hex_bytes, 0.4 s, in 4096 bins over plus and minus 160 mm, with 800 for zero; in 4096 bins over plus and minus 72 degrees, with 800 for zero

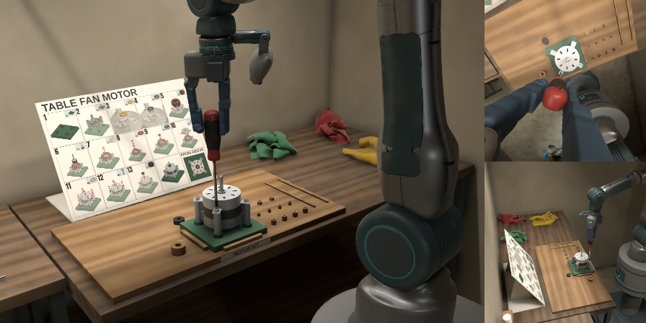R -50 308 1020, 1 100 -1, 100 -1 -5, 31. Base. Camera 579, -1 35 94, 100 2 0

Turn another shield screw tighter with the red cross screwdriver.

8557E48007FA803526C06800800800
